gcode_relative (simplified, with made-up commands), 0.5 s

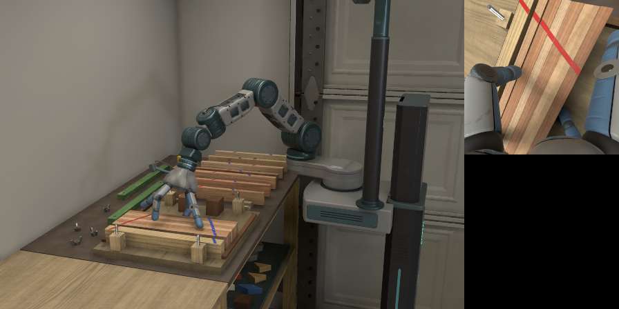R 489 500 70, 15 47 -87, -26 -83 -49, 96, tips 0 -57 157, 124 0 139, 0 58 157, -124 0 138. Base. Camera -253 1741 679, 38 -88 -27, -92 -39 -1

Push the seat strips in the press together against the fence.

G91 G1 X-2.4 Y21.5 Z0.5 A0.0 B0.0 C0.0 S83.3
M100 (middle) 0.0 -1.0 0.0
